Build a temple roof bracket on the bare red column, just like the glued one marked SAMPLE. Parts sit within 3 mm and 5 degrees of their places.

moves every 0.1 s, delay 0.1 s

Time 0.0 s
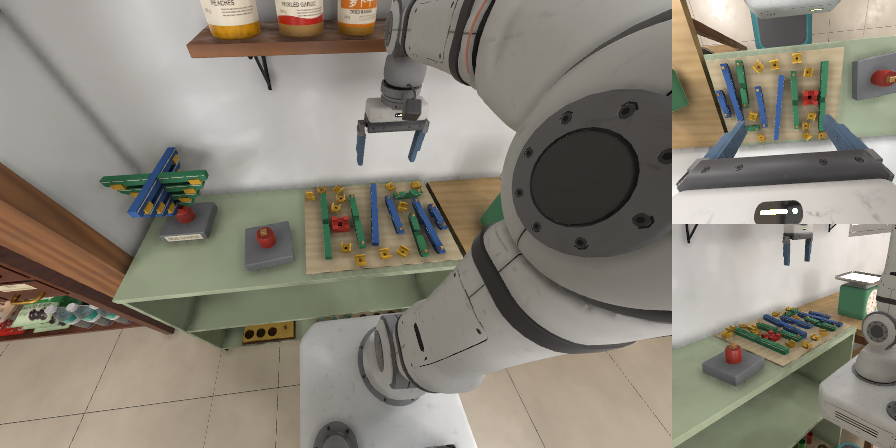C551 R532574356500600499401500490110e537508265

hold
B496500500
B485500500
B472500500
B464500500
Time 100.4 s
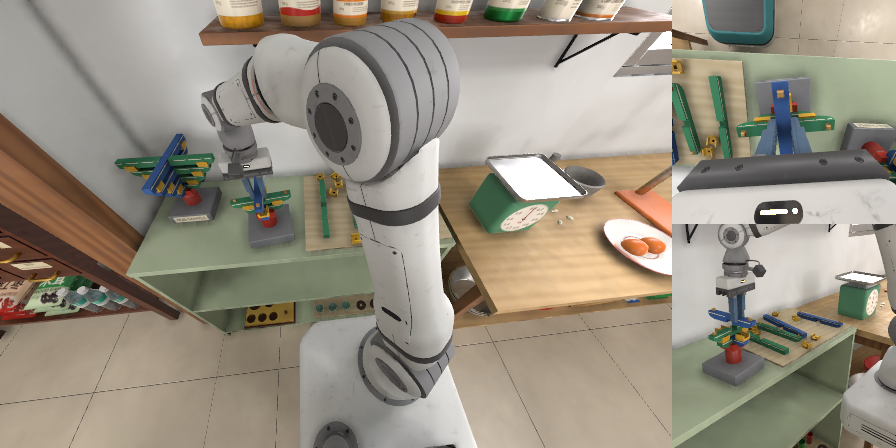C551 R451603359500600500403500476019e511516295

hold
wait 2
R501505500500501500500
R501510499
R500511499
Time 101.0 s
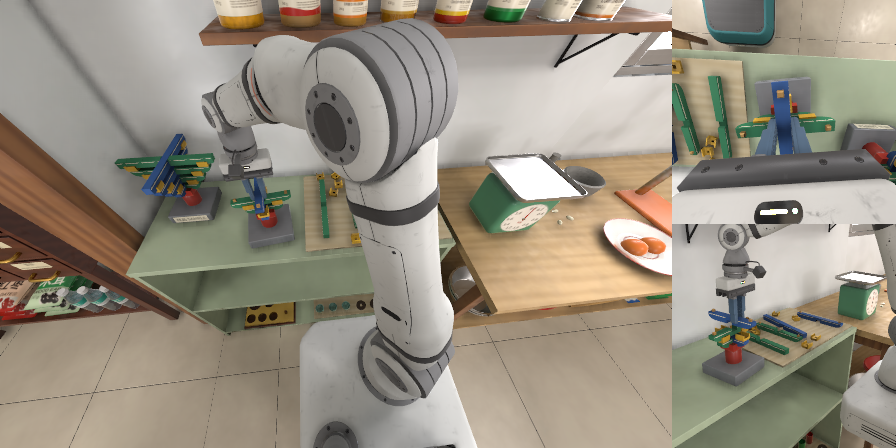C551 R451605359500600500403500477019e511516295

R499509500
R500508500
R501507500
R500505500
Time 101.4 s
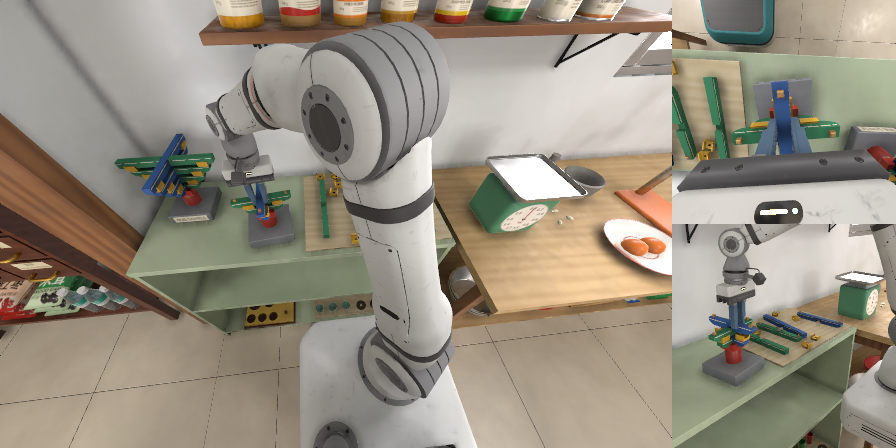C551 R451609359500600500403500477019e510516296

R500504500
R500504500
R500504500
R500505500
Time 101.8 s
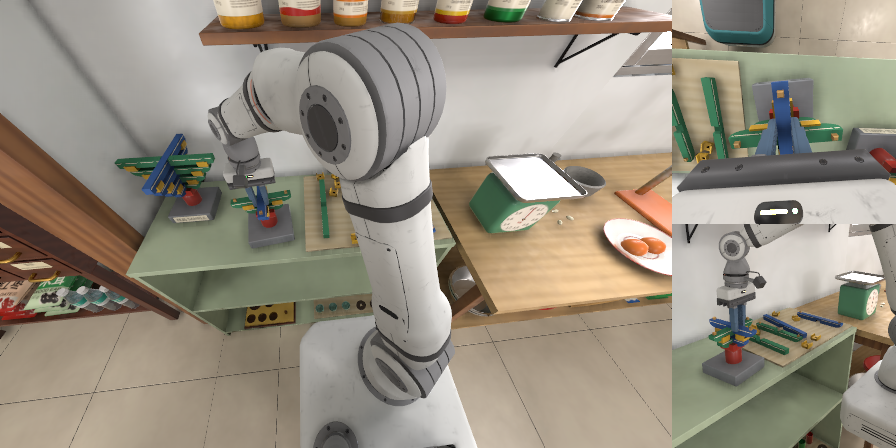C551 R451611359500600500403500477019e509517296

R500505500500499500500
R500503500
hold
hold
hold
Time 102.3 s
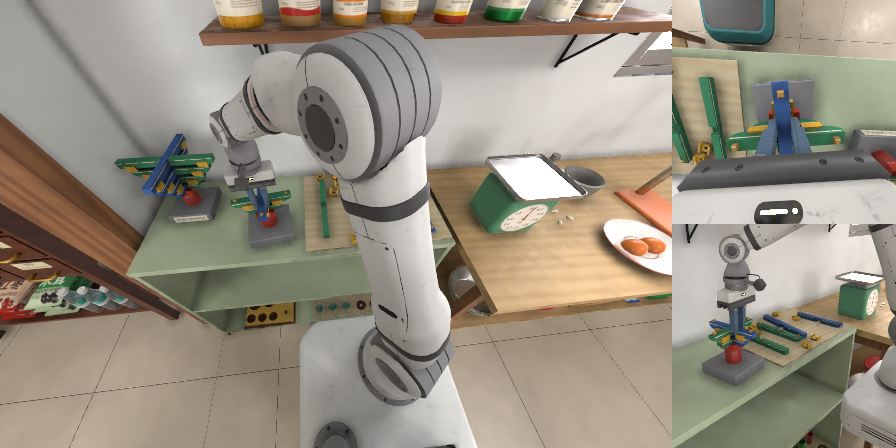C551 R451612359500600500403500476019e509517297

R500501500500500500510
hold
hold
hold
hold
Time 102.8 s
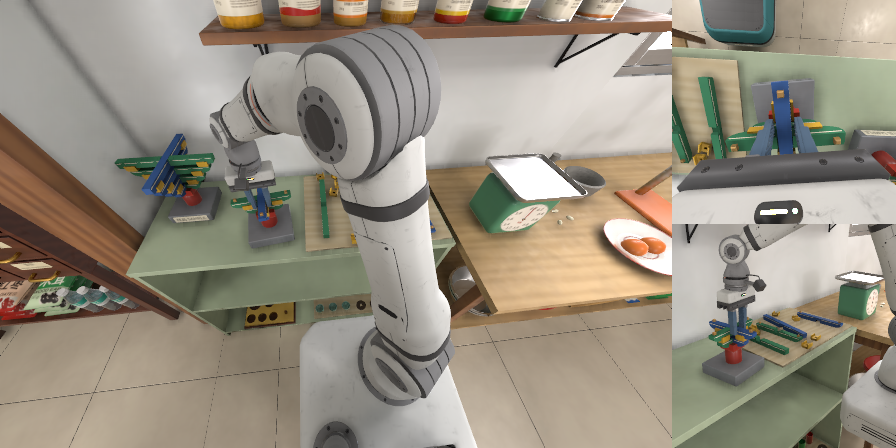C551 R451613359500600500403500476029e509517297

hold
R500491500
R501482500
R508476503500498500500
R517476507500495500513
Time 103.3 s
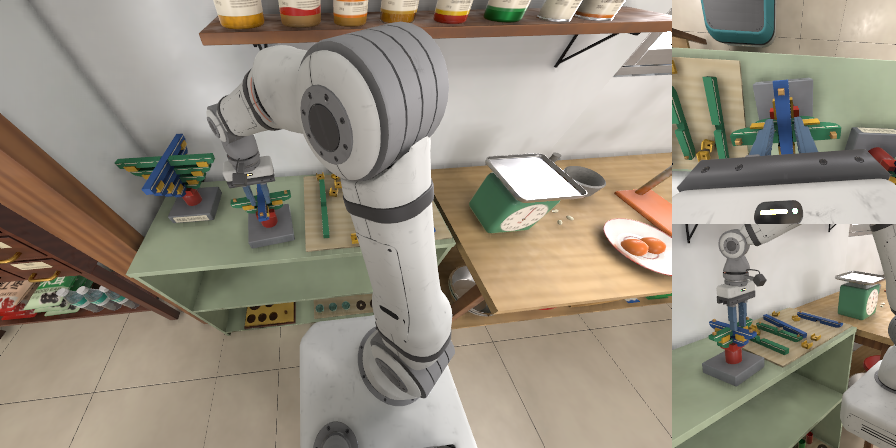C551 R452608359500600500403500476029e510516296

R531480513500491500500
R543486518500487500500
R550493521500486500500
R551498522500486499500
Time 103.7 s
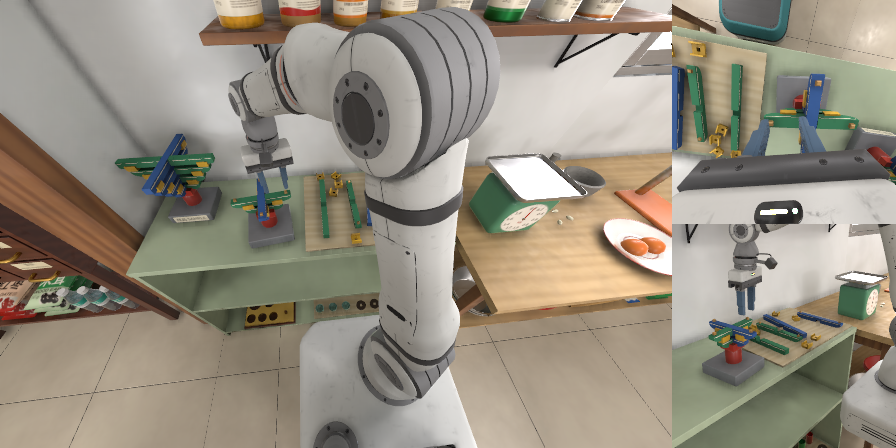C551 R466601365499600500408499462042e516514294

R552501522501485499500
R552504521501485499500
R552506521500486499500
R551508521500486499500
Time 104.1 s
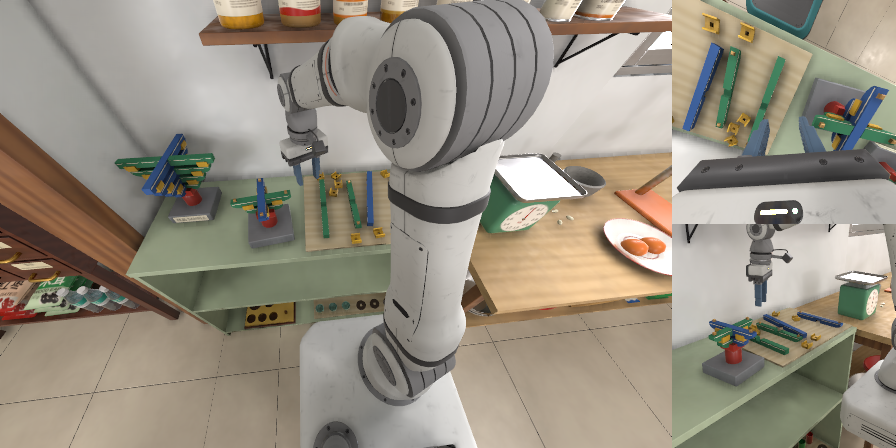C551 R487602374499600500418500443042e523513294

R551510522500486499500
R551511522500486499500
R551512522501486499500
R551513521501487499500
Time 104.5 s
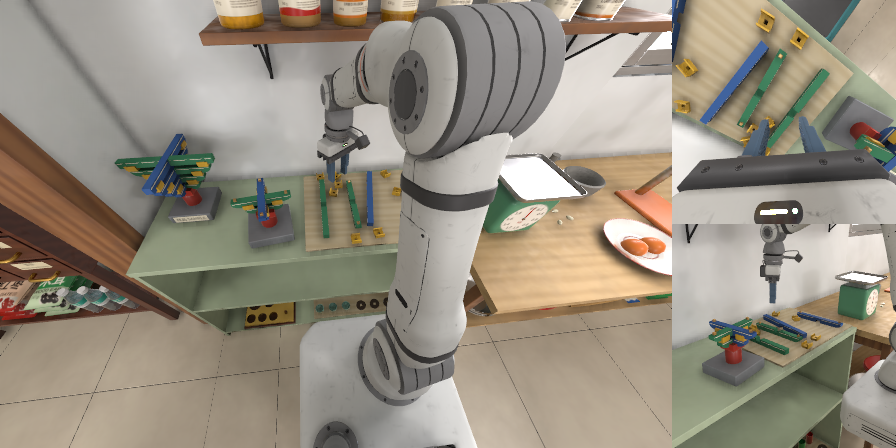C551 R508606382500600499431499428042e528514298

R550514520500487499500
R549516521500487499500
R549518521500488499500
R549519520501488500500
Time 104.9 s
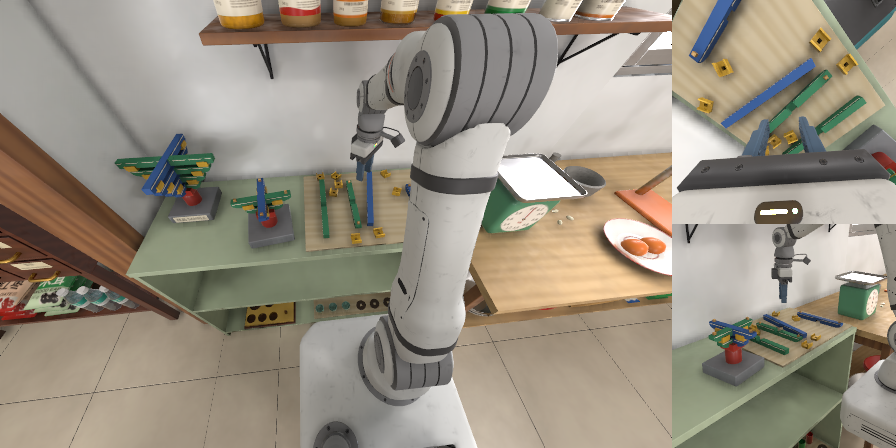C551 R529612391500600499446499416042e533516305

R548521520501489500500
R547523520500490499500
R544525519500491499500
R540527517500493499500
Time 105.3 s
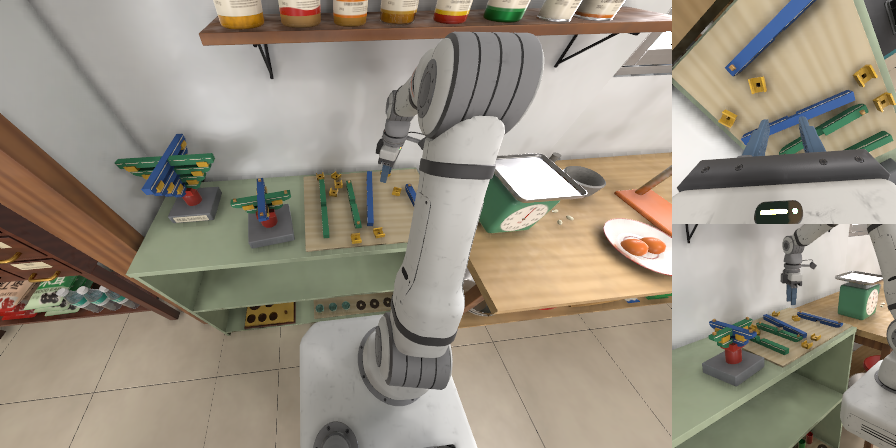C551 R549621399500600499459499409042e540521315

R532527513501496499500
R523525509501498499500
R513520505
R506515502
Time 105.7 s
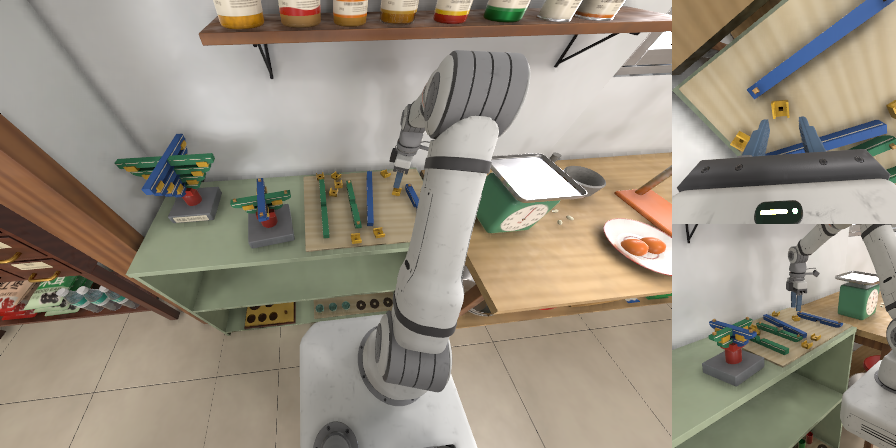C551 R561632404500600500465500407042e546527324

R502508500500500500500
R500502500
hold
hold
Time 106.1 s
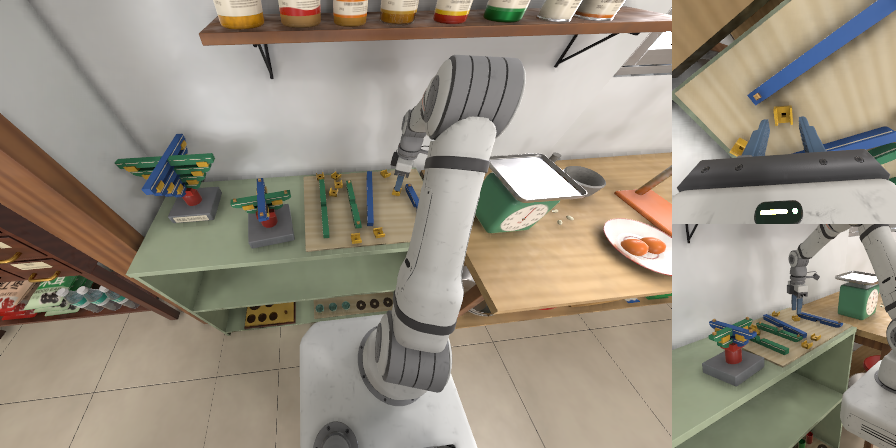C551 R562635404500600500465500406042e547528326

hold
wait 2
R500507500
R501514500
R501518500
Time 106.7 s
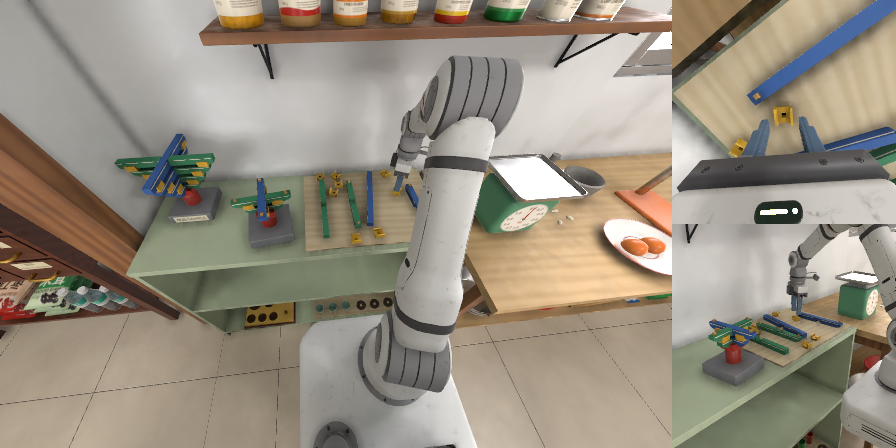C551 R562636404500600500465500406042e547528327

R500517500
R500513500
R500510500
hold
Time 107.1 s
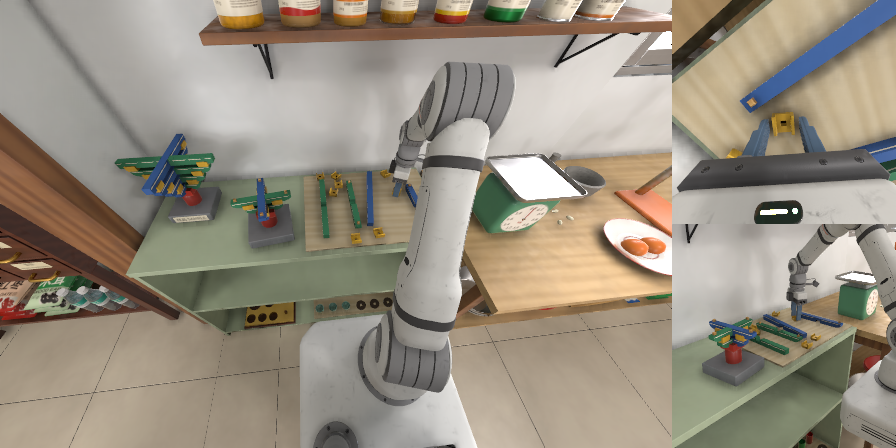C551 R562643404500600500465500406042e548531329

hold
hold
R500500499500500500460
R500500499500500500460
R500500500500500500460
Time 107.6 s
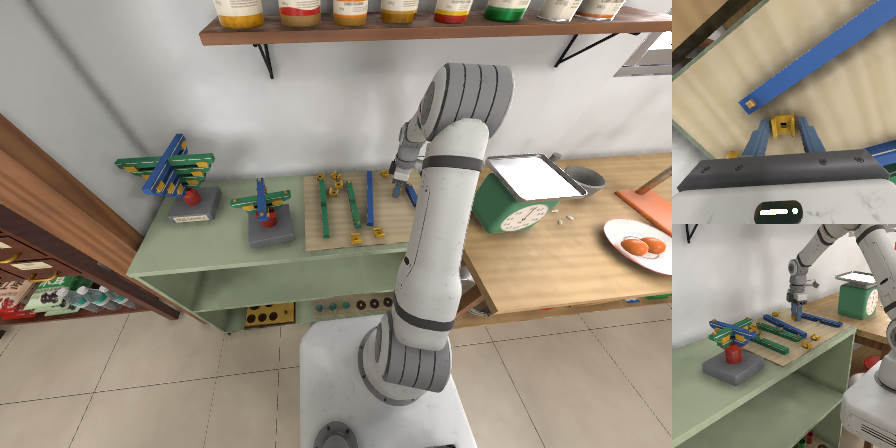C551 R562644404500600500465500406042e548531330

R500499500500500500460
hold
hold
R500500500
hold
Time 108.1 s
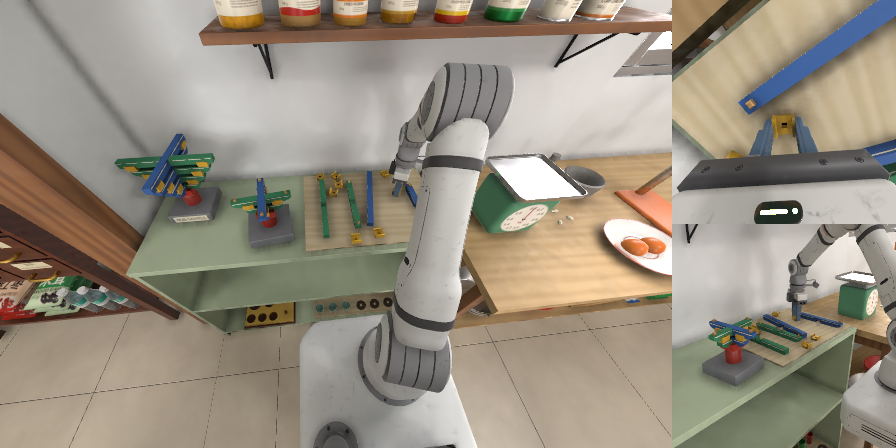C551 R562644404500600500465500406029e548531330

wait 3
R500491500
R499481499500501500500
R494470493500503500500
R487465486500504500500
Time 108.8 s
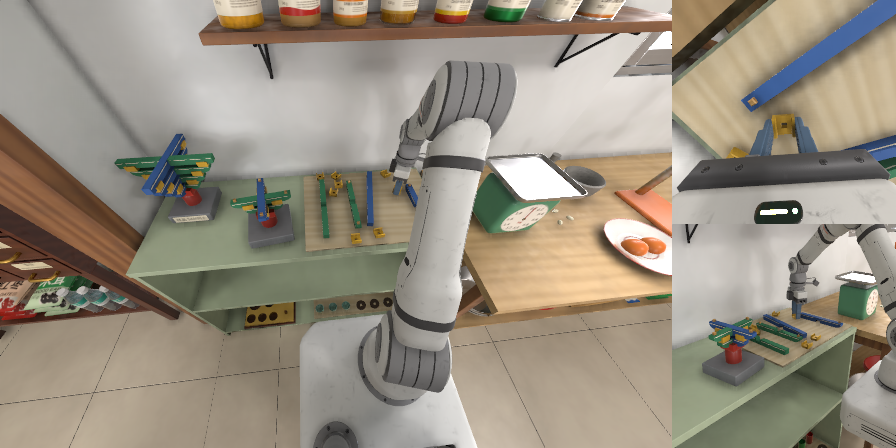C551 R562640404500600500464500407029e547530328

R477464477500507500500
R469468470500510500500
R463472467500512500500
R460475466499513501500
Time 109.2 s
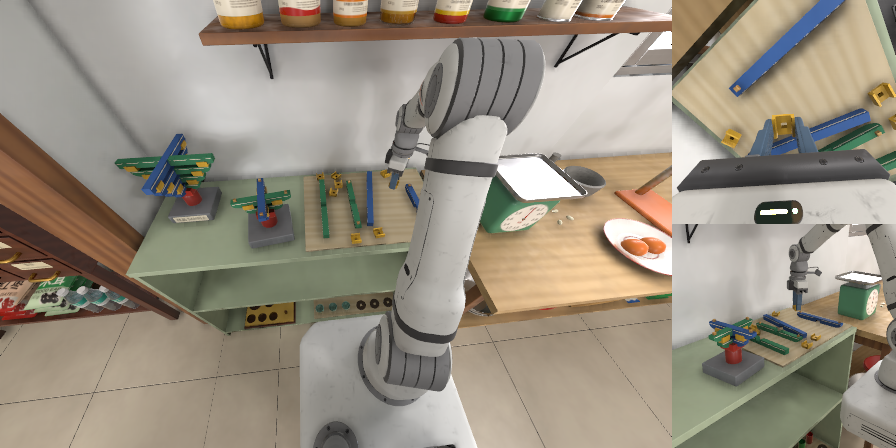C551 R553626396500600500455501411029e542521316

R457478468499513501500
R454480470499514501500
R452482473500514501500
R450483476500514501500
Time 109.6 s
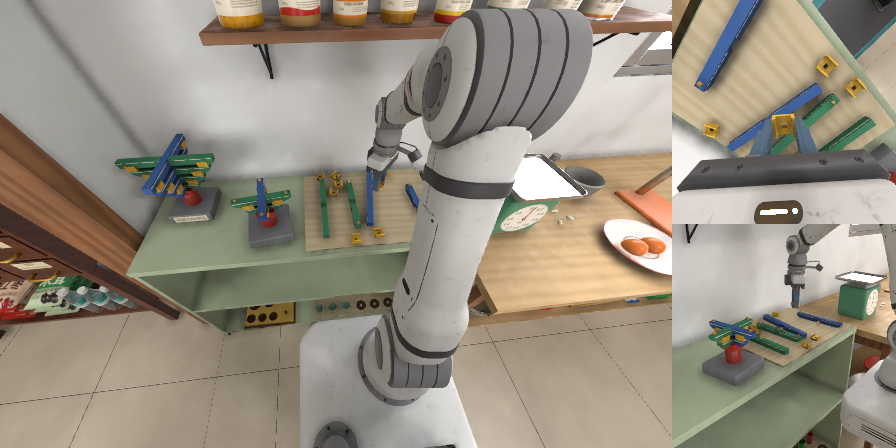C551 R536617383500600500439500421029e536514301

R448484480499514501500
R445485484499515501500
R444486488499515501500
R443487491500514501500
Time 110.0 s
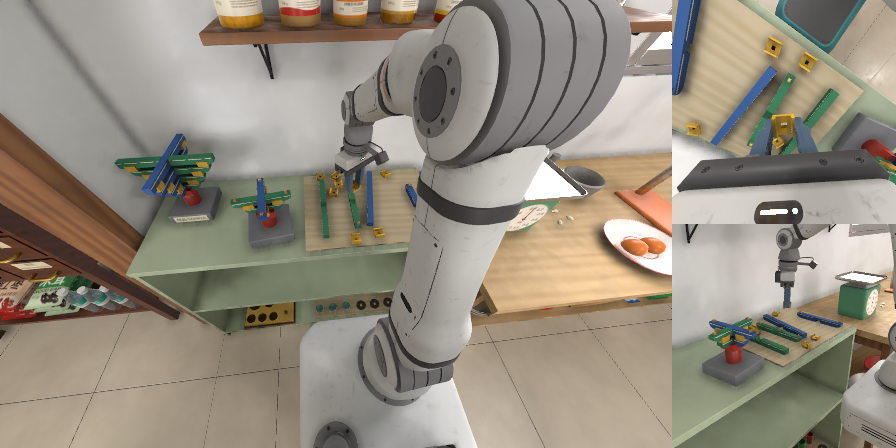C551 R514610374500600500424500435029e531512292

R443489496500513501500
R442490500500513501500
R442491504499513501500
R442491507499513501500
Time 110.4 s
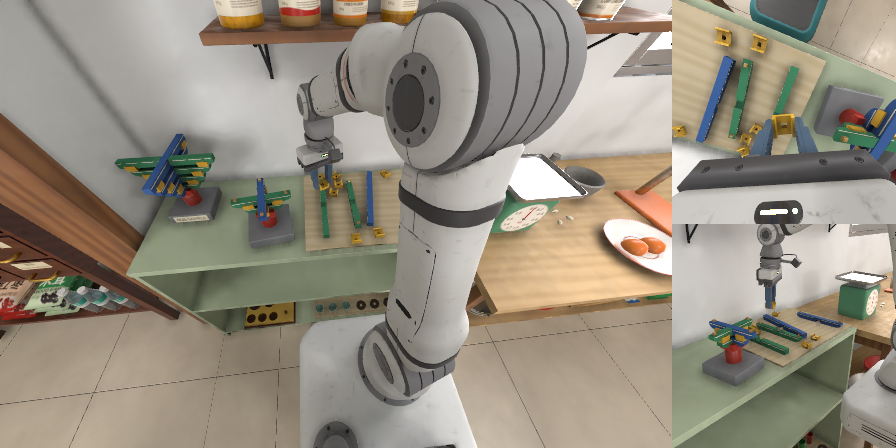C551 R491605372500600500413501451029e525512293

R442493511500512501500
R443494514500511501500
R445495516500509501500
R449496517500508501500
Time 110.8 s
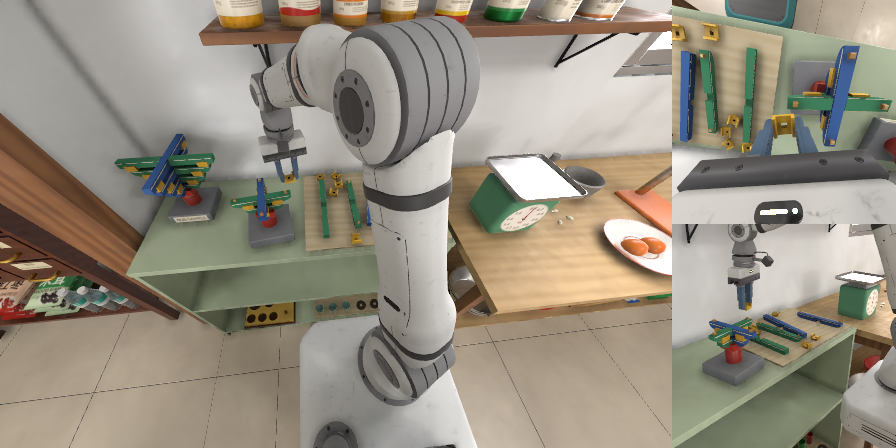C551 R468602376500600500406500467029e515517301

R456498517500506500500
R464500515500504500500
R475502511
R485503506
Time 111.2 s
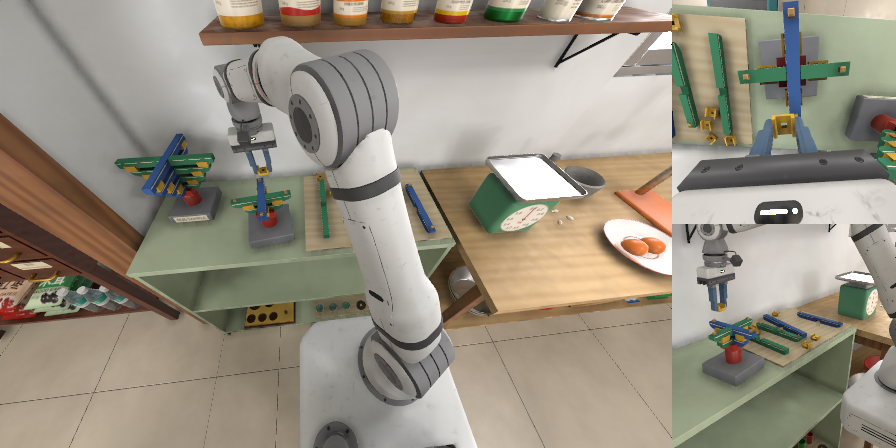C551 R449600383501600499403501476029e503525310

R493502503
hold
hold
hold
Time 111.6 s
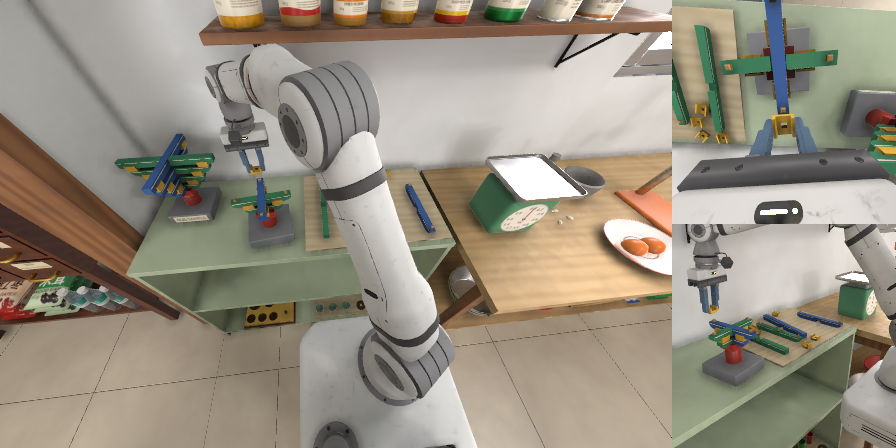C551 R445601385500600500403500476029e501527313

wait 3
R501503495
R502506492
R502507493
R501507497
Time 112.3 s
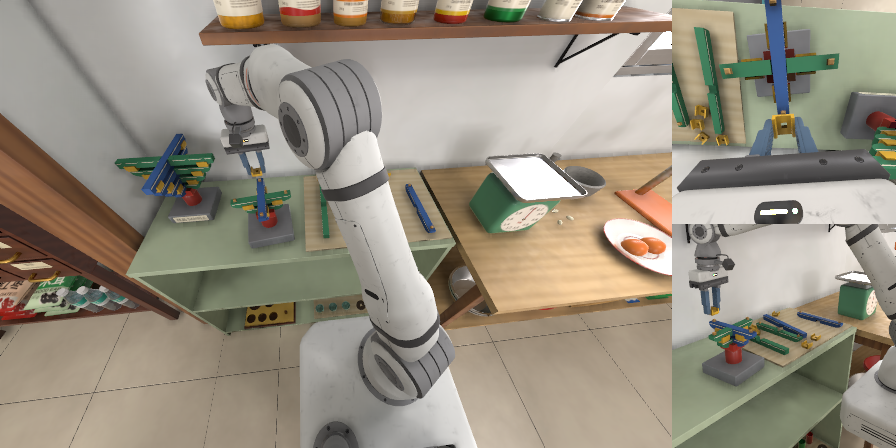C551 R445603383500600500403500476029e501526312

R500507500
R500506500
R500505500
R500505500
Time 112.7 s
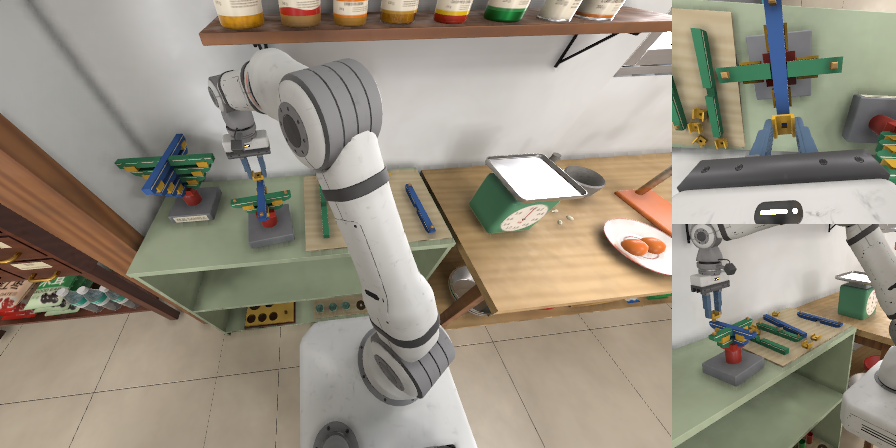C551 R445606383500600500403500476029e501526312

R500505499
R501505499
hold
R500501500
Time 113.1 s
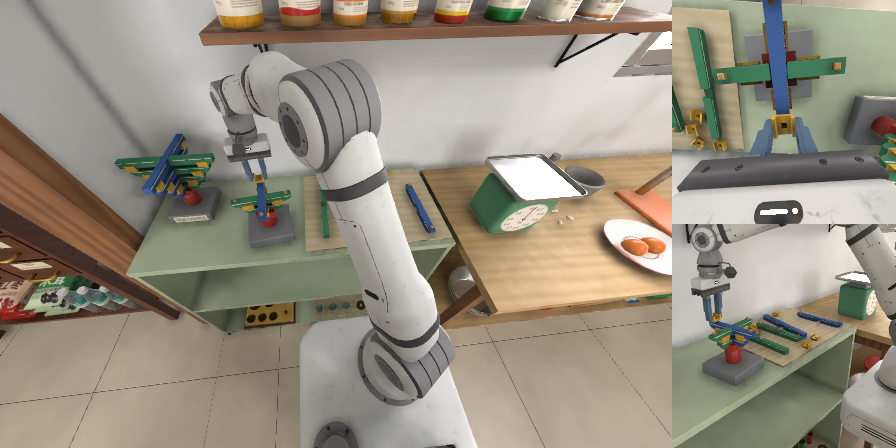C551 R446608382500600500403500476029e501526312

hold
hold
R500500500500500500510
hold
hold
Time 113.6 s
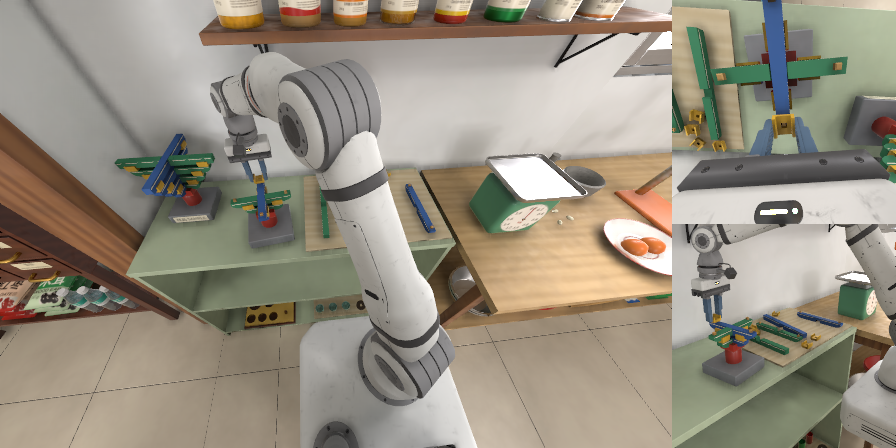C551 R445608383500600500403500476031e501526312

hold
hold
hold
R500491500
R502483499
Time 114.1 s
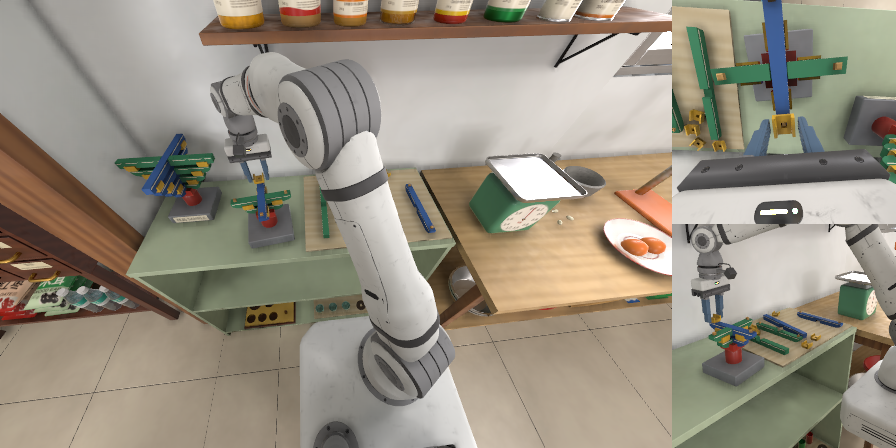C551 R446608383500600500403500476039e501526312

R509477494500503500500
R518477489500506500515
R531481482500509500500
R541486477500512500500
